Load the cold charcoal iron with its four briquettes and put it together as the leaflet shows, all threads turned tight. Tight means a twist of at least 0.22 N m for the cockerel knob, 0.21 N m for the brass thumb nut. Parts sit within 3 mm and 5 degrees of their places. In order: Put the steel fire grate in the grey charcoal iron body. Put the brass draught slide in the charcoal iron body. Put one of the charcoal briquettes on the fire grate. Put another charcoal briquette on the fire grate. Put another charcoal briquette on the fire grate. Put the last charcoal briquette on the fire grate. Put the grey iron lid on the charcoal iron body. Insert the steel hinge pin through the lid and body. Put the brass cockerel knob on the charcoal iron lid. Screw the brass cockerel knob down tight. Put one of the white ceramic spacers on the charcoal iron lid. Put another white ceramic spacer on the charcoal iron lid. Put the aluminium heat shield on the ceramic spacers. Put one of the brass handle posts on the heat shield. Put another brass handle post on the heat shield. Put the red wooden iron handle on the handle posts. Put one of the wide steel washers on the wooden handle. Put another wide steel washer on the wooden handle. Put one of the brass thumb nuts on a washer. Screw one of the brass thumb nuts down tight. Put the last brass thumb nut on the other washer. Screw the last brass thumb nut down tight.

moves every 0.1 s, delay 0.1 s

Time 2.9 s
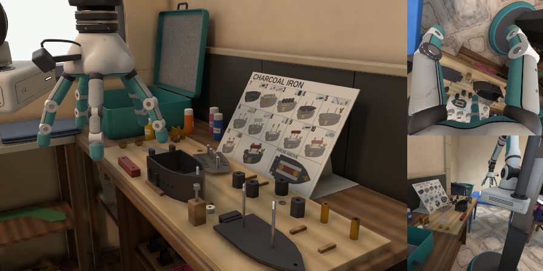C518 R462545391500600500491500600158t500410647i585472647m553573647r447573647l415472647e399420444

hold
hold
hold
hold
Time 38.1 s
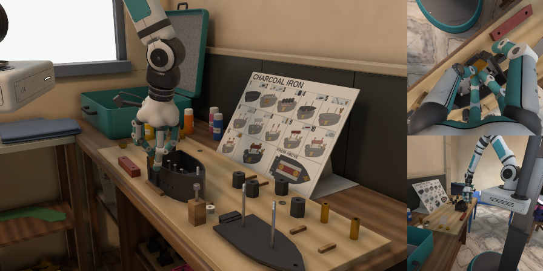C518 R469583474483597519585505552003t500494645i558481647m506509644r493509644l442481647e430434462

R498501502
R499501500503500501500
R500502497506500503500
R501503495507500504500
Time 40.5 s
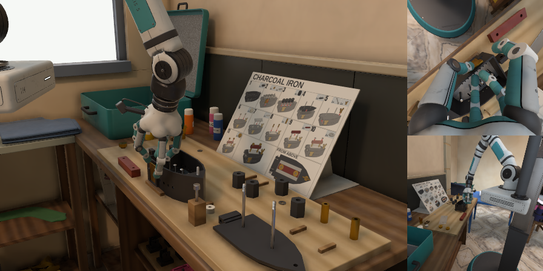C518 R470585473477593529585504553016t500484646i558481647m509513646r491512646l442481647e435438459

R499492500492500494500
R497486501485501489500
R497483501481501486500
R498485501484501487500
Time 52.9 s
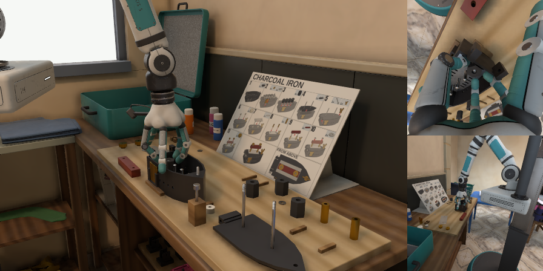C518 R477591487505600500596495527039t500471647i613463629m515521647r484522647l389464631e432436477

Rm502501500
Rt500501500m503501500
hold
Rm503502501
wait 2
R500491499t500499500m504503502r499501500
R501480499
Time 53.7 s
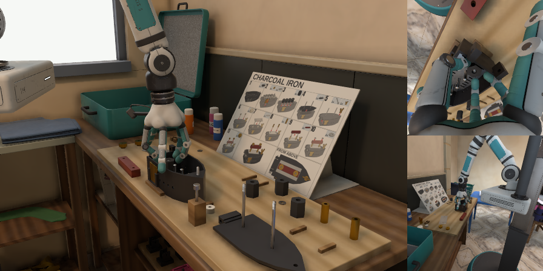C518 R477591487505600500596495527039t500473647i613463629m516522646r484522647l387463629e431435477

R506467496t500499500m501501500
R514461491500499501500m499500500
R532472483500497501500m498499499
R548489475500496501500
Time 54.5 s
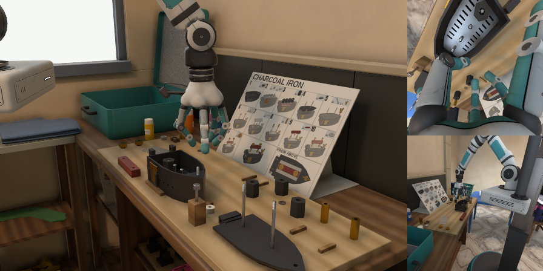C518 R507576473502600500593498536041t500472647i613463629m517523646r483523647l387463629e437440467

R550505473500496501500
R545511476499497500500
R528515485499498500500
R511516494
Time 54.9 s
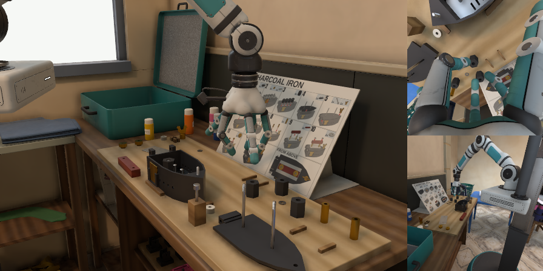C518 R526578463500600500591500541041t500472647i613463629m517523646r483523647l387463629e447451463

R502509498500499499500
R500502499
hold
hold
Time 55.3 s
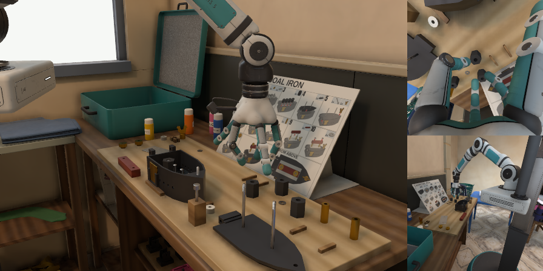C518 R529583461500600500591500542041t500472647i613463629m517523646r483523647l387463629e450456462

hold
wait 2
R499509500500501500500
R499519500
R499526500
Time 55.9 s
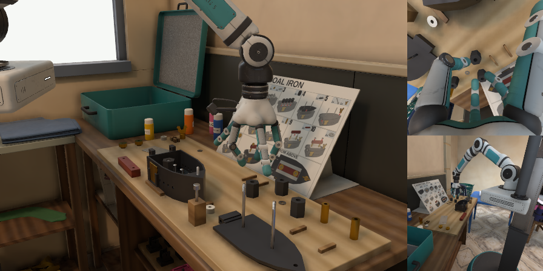C518 R529586461500600500591500541041t500472647i613463629m517523646r483523647l387463629e452458462

R499528500
R499523500
R499514499
R499506499
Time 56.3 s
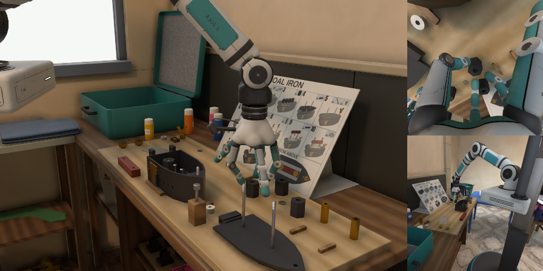C518 R529597461500600500591500541041t500472647i613463629m517523646r483523647l387463629e455465462

hold
R499499500
hold
Rt500506500m497497501r503497501
hold
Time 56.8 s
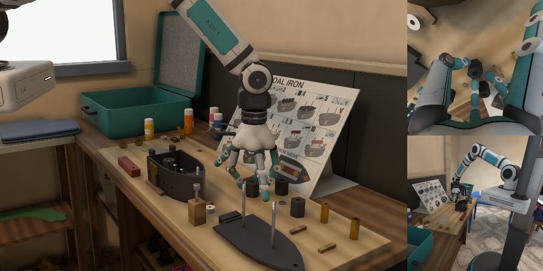C518 R529598461500600500591500541040t500473647i613463629m517523647r483523647l387463629e455465462

Rm497496501r503496501
Rm498496500r502496500
Rm498496500r502496500
Rm497496500r503496500
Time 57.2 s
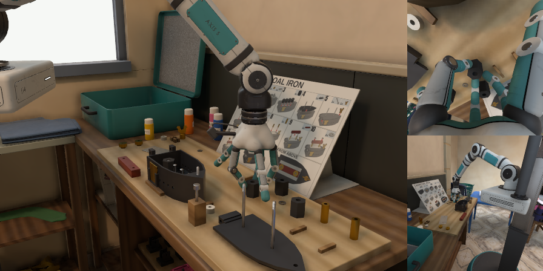C518 R529598461500600500591500541030t500477647i613463629m513518648r486519648l387463629e455465462

Rm497496499
Rt500501499m496496499r503496500
Rm496496499r504495499
Rt500503498
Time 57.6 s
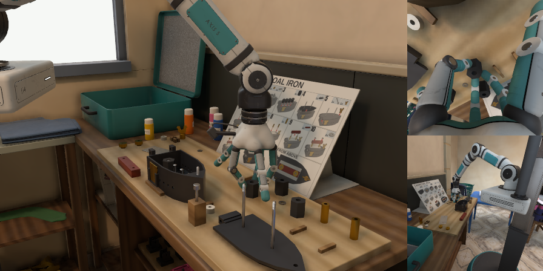C518 R529598461500600500591500541027t500476647i613463629m512516648r487517649l387463629e455465462

Rt500504498
Rt500506497
hold
R499498499
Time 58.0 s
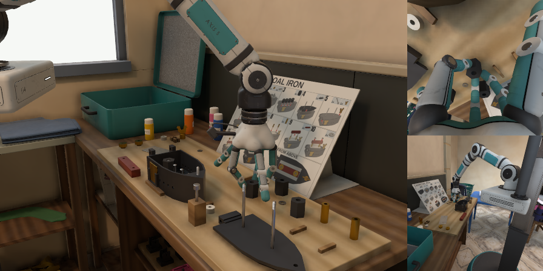C518 R529598461500600500591500541026t500477646i613463629m511515648r488517650l387463629e455465462

R499491499
R499481499
R499465500
R496454501
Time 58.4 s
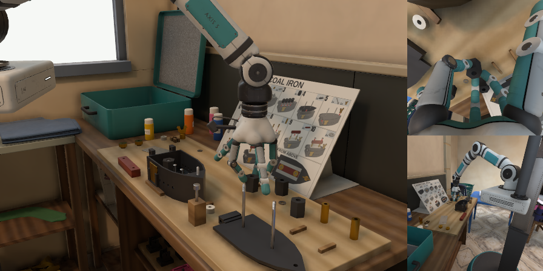C518 R529590461500600500591500541026t500477646i613463629m511515648r488517650l387463629e452459462

R481456506500501500500
R464466512
R452478517500501500500
R446488519
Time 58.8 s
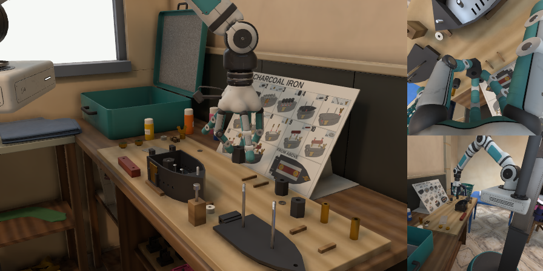C518 R516574466501600500592499540026t500477646i613463629m511515648r488517650l387463629e440443465

R443494520500501501500
R443497520
R446500519501501501500
R451503516
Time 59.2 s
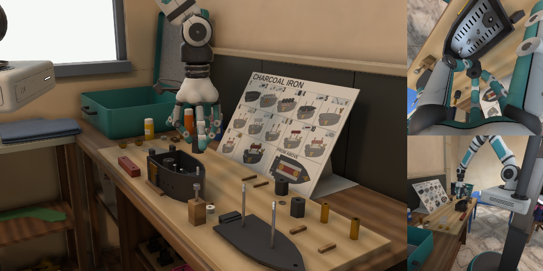C518 R491573475501600500592500539026t500477646i613463629m511515648r488517650l387463629e427431469

R466507511
R482509505
R493506501500501500500
hold
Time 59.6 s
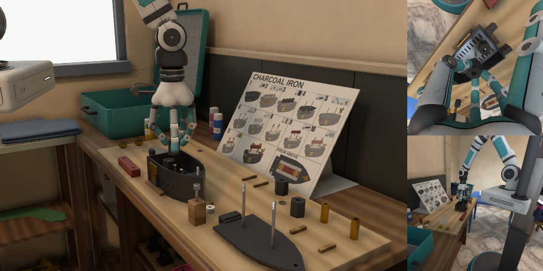C518 R482577479501600500593500538026t500477646i613463629m511515648r488517650l387463629e424430471

R499499499500500501500
hold
hold
hold
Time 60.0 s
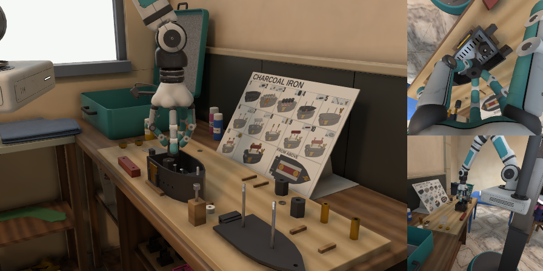C518 R482577479500600500593500538026t500477646i613463629m511515648r488517650l387463629e425430471

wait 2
R499503500500500499500
R499508500501501498500
R499512500501501497500
R500514500501501496500
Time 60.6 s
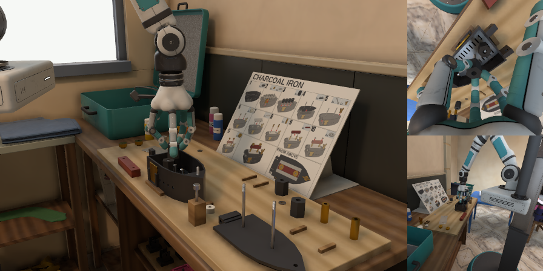C518 R482579479501600501593498537026t500477646i613463629m511515648r488517650l387463629e426430471

R499516500501501497500
R499516499501501498500
R499515499
R499514499
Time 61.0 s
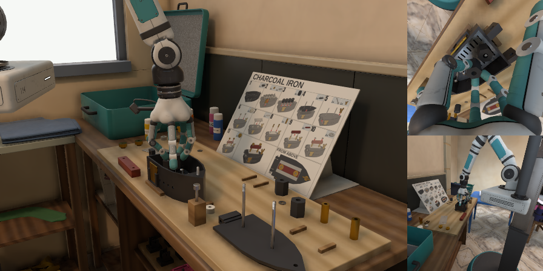C518 R482587479505600502593495536026t500477646i613463629m511515648r488517650l387463629e431435472

R499513499
R500509499
R499504499
hold
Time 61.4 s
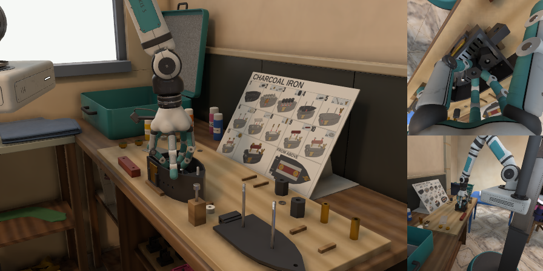C518 R482592479505600502593495536026t500477646i613463629m511515648r488517650l387463629e434437472

hold
hold
Rt500500501m498498499r502497499
Rt500500501m499499499r501499499
Rt500500499m500501500r500501500
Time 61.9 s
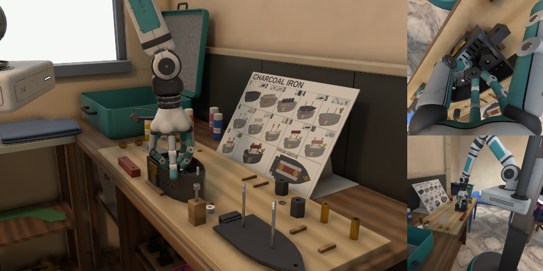C518 R482592479505600502593495536026t500476647i613463629m511515648r488517650l387463629e434437472

Rm501501500
Rt500500499m501501500r499501500
Rt500499500m501501500r499501500
Rt500497500m502503500r498502499
